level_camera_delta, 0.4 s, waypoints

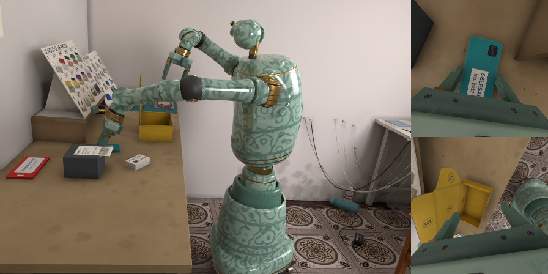R -129 294 1606, -28 95 -14, 76 31 58, 93. L -371 513 1242, -40 91 -13, -30 1 96, 74. Base. Camera 528, 3 33 94, 100 -9 0

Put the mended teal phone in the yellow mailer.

R499500500 L500456498499500500496 B500500500
